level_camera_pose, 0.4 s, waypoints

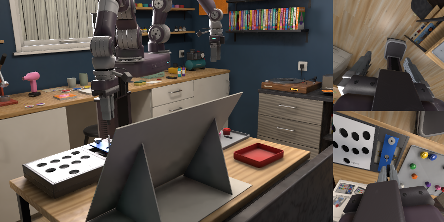R -201 280 1037, 1 100 0, 31 -1 95, 11. L 258 176 1753, 0 100 0, -34 0 -94, 94. Base. Camera 1263, -1 25 97, 100 3 0
R450570509501600500531499595011 L565544688500600500466500406094 B500500500

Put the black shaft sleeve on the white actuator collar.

R449577508500600499531501595000 L565544689 B501500500
